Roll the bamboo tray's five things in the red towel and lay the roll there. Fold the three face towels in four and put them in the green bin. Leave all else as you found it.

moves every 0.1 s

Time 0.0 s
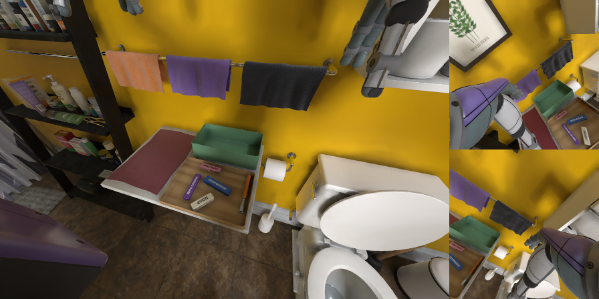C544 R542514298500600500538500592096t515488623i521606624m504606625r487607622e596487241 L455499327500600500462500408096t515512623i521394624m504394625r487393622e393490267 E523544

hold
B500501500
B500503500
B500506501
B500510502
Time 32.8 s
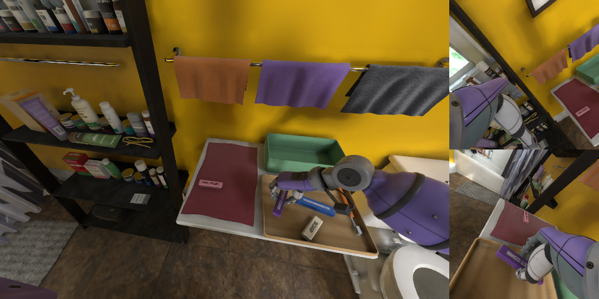C545 R546618310501600499415501552021t515529624i523565625m506565625r490542556e611564240 L432499314500600500484500401096t515512623i521394624m504394625r487393622e385490242 E509545

R483495508501519501500
R483495508501518501500
R483496508500519500500e491508509
R483497509500519500500
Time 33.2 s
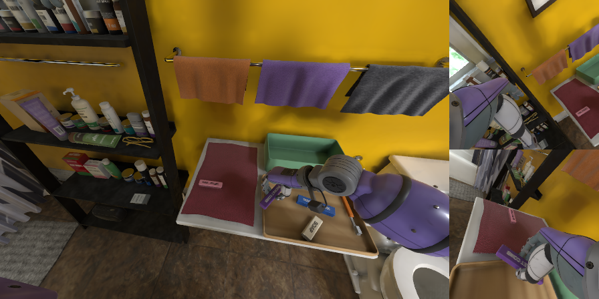C545 R539616313500600500432500573021t515529624i523565625m506565625r490542556e608568243 L432499314500600500484500401096t515512623i521394624m504394625r487393622e385490242 E509545

R482498510500519500500
R481500509500519500500
R481501510501518500500
R480503511501518500500
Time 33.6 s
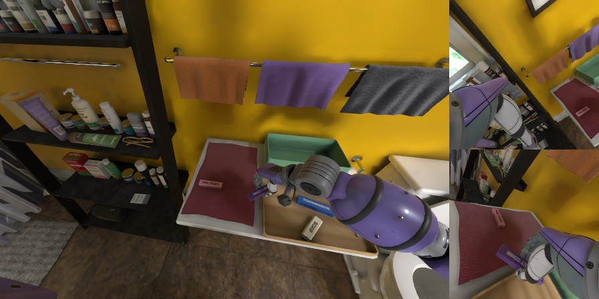C545 R533616317500600500451500587021t515529624i523565625m506565625r490542556e601574248 L432499314500600500484500401096t515512623i521394624m504394625r487393622e385490242 E509545

R480504511500519500500
R480504511500519500500
R480503511500519500500
R480504511500519500500
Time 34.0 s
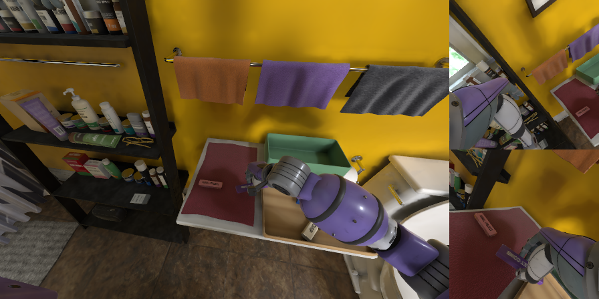C545 R524618321499600500477500597021t515529624i523565625m506565625r490542556e589582254 L432499314500600500484500401096t515512623i521394624m504394625r487393622e385490242 E509545

R480505510500518499500e469511516
R481506509500517499500
R483507508501515500500
R485509506501512500500
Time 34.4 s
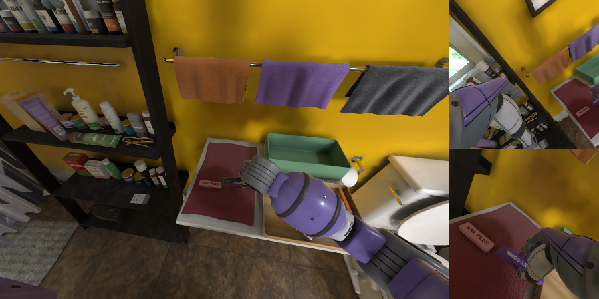C545 R515620326500600500505500600021t515529624i523565625m506565625r490542556e576587260 L432499314500600500484500401096t515512623i521394624m504394625r487393622e385490242 E509545

R488510504500509500500
R491509502500507500500
R495507501
R498504501
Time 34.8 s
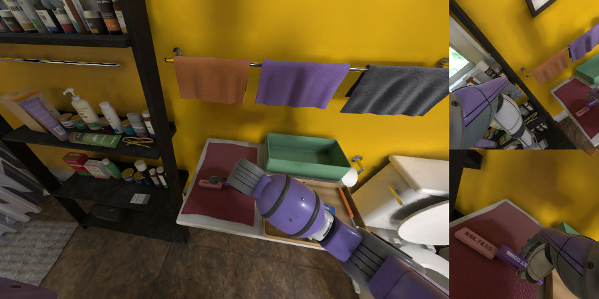C545 R512624327500600500515500599021t515529624i523565625m506565625r490542556e570589261 L432499314500600500484500401096t515512623i521394624m504394625r487393622e385490242 E509545

R500502500500501500500
hold
R500500500
hold
hold
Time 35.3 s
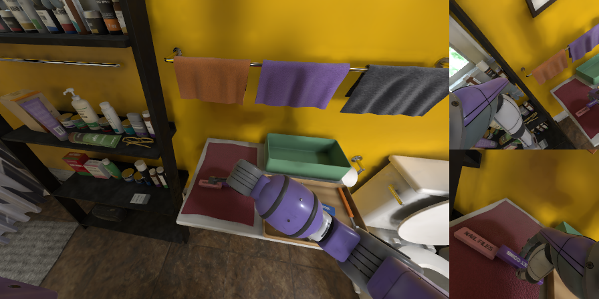C545 R511625327500600500516500599021t515529624i523565625m506565625r490542556e570589261 L432499314500600500484500401096t515512623i521394624m504394625r487393622e385490242 E509545

R501501500500499500500
R501503500500498500500
R502506499500498500500
R502508499500498500500
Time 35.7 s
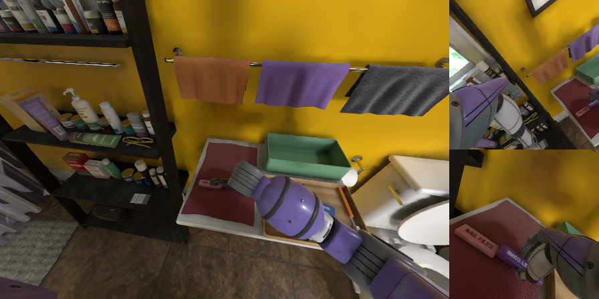C545 R512626327500600500514500599021t515529624i523565625m506565625r490542556e571589260 L432499314500600500484500401096t515512623i521394624m504394625r487393622e385490242 E509545

R501508499500498500500
R501507499
R501506500
hold
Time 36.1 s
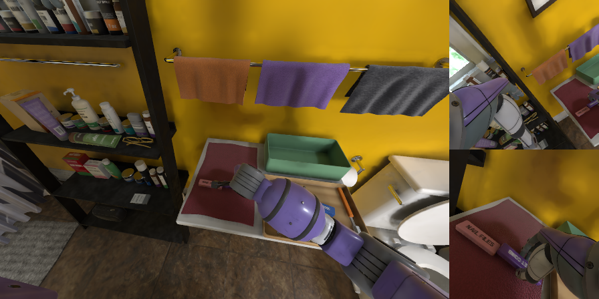C545 R513627323499600500513500599021t515529624i523565625m506565625r490542556e572589255 L432499311500600500483500401096t515512623i521394624m504394625r487393622e385489239 E509545

hold
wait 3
Rt500507498i500497499m500496498
Rt500499500i500499500m500499500
Ri500501500m500501500
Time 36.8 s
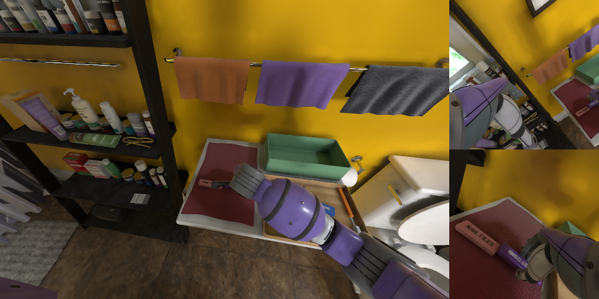C545 R513627323499600500513500599023t515528624i523565625m506565625r490542556e572589255 L432499311500600500483500401096t515512623i521394624m504394625r487393622e385489240 E509545

R500504499t500499500i500502500m500502500
Rt500499500i500503500m500503500
Rt500498500i500503500m500503500
Rt500494500i500505500m500506500r500499504
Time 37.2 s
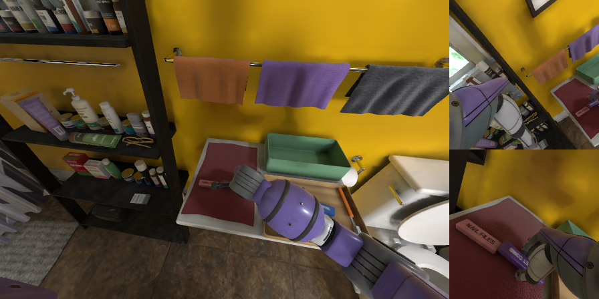C545 R512629327500600500513500599028t515526625i523569625m507568625r490542556e571590259 L432499314500600500484500401096t515512623i521394624m504394625r487393622e385490242 E509545

Rt500495500r500499505
Ri500502500m500503500r500498506
Rr500499505
Rr500500504
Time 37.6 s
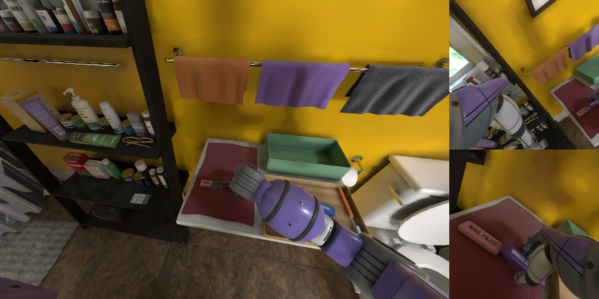C545 R512629327500600500513500599036t515521625i523572625m507573625r490540563e571590259 L432499314500600500484500401096t515512623i521394624m504394625r487393622e385490242 E509545

Rr500500503
hold
hold
hold
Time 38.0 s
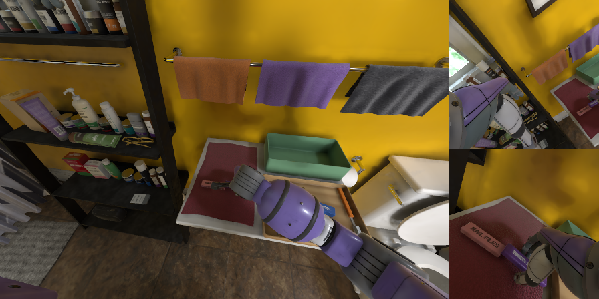C545 R512629327500600500513500599036t515521625i523572625m507573625r490540566e571590259 L432499314500600500484500401096t515512623i521394624m504394625r487393622e385490242 E509545

hold
hold
hold
hold
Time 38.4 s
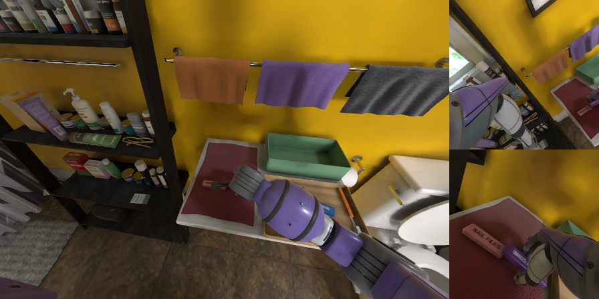C545 R512629327500600500513500599036t515521625i523572625m507573625r490540566e571590259 L432499314500600500484500401096t515512623i521394624m504394625r487393622e385490242 E509545

R500497500t500495500i500505501m500505500
R501492500
R504486499i500504500
R507481498e509493504
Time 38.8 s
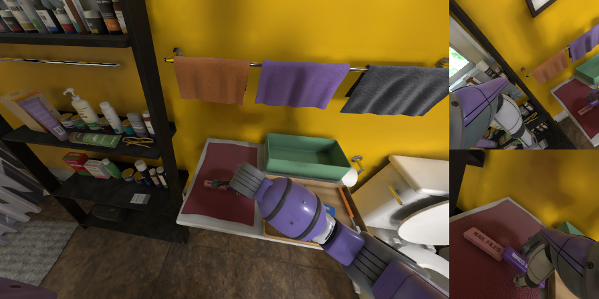C545 R513626327500600500513500599045t515517625i523577626m507577625r490540566e572589259 L432499314500600500484500401096t515512623i521394624m504394625r487393622e385490242 E509545

R514479495500502500500e513492502
R519479494
R518484494500502500500
R513490496
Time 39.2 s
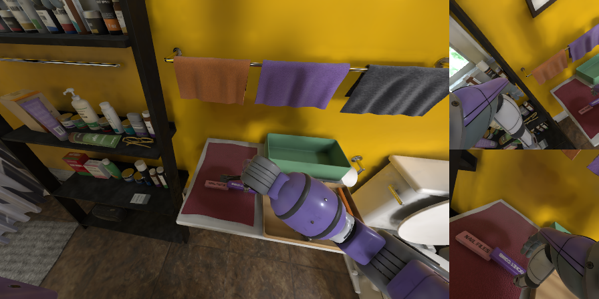C545 R519618325500600501515499599046t515516625i523577625m507577625r490540566e578587259 L432499314500600500484500401096t515512623i521394624m504394625r487393622e385490242 E509545

R507495498499501500500
hold
hold
hold
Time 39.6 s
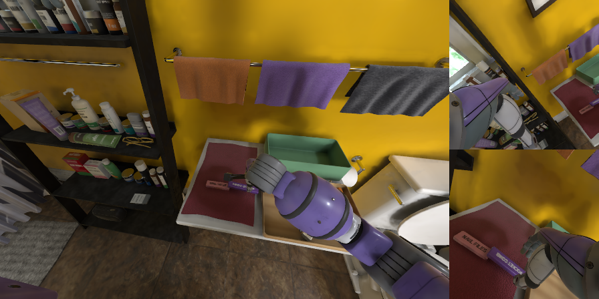C545 R521616324499600500516500599046t515516625i523577625m507577625r490540566e579586259 L432499314500600500484500401096t515512623i521394624m504394625r487393622e385490242 E509545

hold
hold
hold
R504500499500501500500
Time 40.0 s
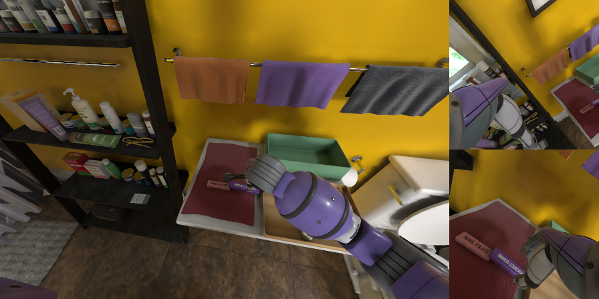C545 R521616324500600500516500599046t515516625i523577625m507577625r490540566e579586259 L432499314500600500484500401096t515512623i521394624m504394625r487393622e385490242 E509545

R510500498
R519499495500503500500
R526498493500504500500
R535498491500505500500
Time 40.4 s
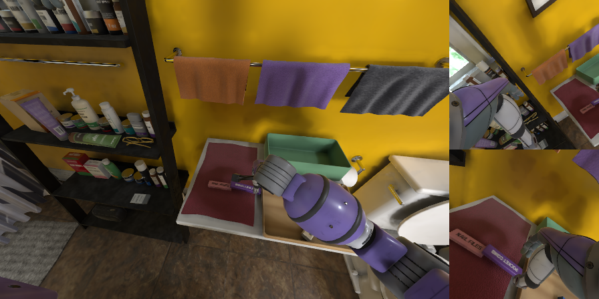C545 R528616322500600500520500598046t515516625i523577625m507577625r490540566e584586255 L432499314500600500484500401096t515512623i521394624m504394625r487393622e385490242 E509545

R541499490500505500500e530491480
R544498489500506499500e532488478
R545497489500506499500
R544497489500506500500
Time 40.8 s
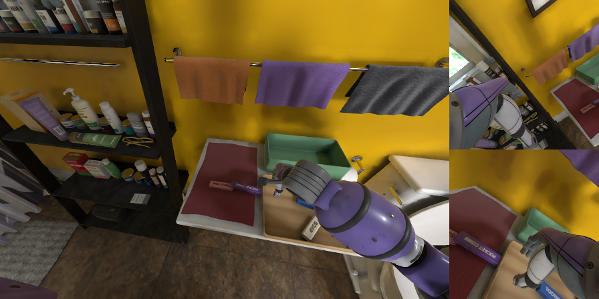C545 R546615318500600500527500596046t515516625i523577625m507577625r490540566e596581246 L432499314500600500484500401096t515512623i521394624m504394625r487393622e385490242 E509545

R544498489500506500500
R541499490500505500500
R538501491500505500500
R533503492500505500500e519483480
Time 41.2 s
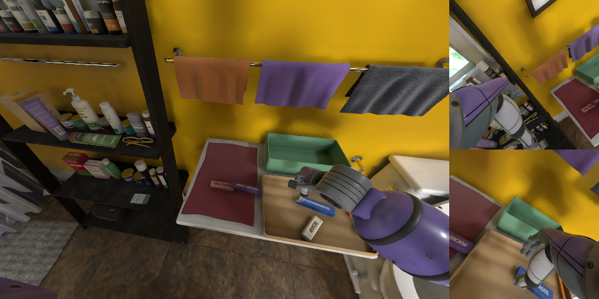C545 R565614309500600500536500593046t515516625i523577625m507577625r490540566e607575230 L432499311500600500483500401096t515512623i521394624m504394625r487393622e385489239 E509545

R529504492499504500500
R526506493499503500500
R522507494500502500500
R519507495500502500500
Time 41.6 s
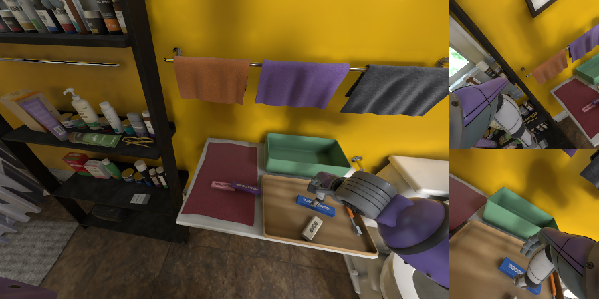C545 R574616311500600500539500592046t515516625i523577625m507577625r490540566e612570228 L432499314500600500484500401096t515512623i521394624m504394625r487393622e385490242 E509545

R516505497500502500500
R511504498
R507503498500501499500
hold
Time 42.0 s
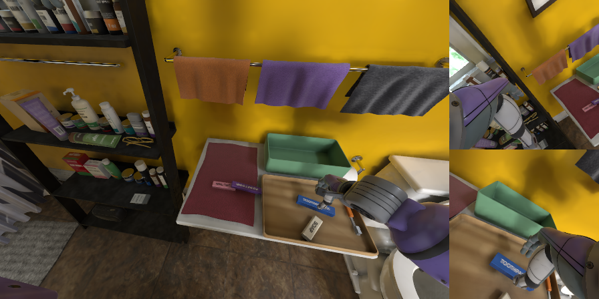C545 R580619309500600500541500591046t515516625i523577625m507577625r490540566e614567225 L432499314500600500484500401096t515512623i521394624m504394625r487393622e385490242 E509545

hold
hold
hold
hold
